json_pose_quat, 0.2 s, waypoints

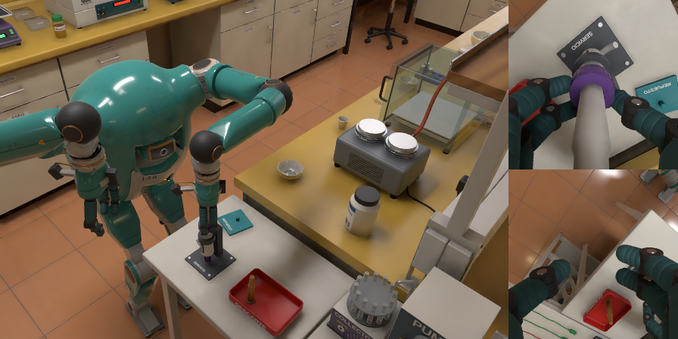R 441 -313 301, 0 0 -100, -68 73 0, 39, tips 0 -29 145, 12 28 146, -12 28 146. L 475 -74 154, -1 0 -100, -79 61 0, 26, tips 0 22 145, 12 -25 147, -12 -17 146. Base. Camera 1099 -540 968, -55 54 -64, 68 73 3
{"right": {"position": [0.441, -0.313, 0.301], "rotation": [0.000, -0.366, 0.931, 0.002], "gripper": 0.039, "thumb": [0.000, -0.029, 0.145], "index": [0.012, 0.028, 0.146], "middle": [-0.012, 0.028, 0.146]}, "left": {"position": [0.475, -0.074, 0.154], "rotation": [0.002, 0.440, -0.898, -0.002], "gripper": 0.026, "thumb": [0.000, 0.022, 0.145], "index": [0.012, -0.025, 0.147], "middle": [-0.012, -0.017, 0.146]}, "base": [0.000, 0.000, 0.000]}

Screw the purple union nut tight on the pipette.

{"right": {"middle": [-0.012, 0.027, 0.146]}, "left": {"position": [0.471, -0.078, 0.154], "rotation": [0.002, 0.408, -0.913, -0.002], "gripper": 0.011, "thumb": [0.000, 0.003, 0.137], "index": [0.012, -0.005, 0.141], "middle": [-0.012, -0.009, 0.143]}}
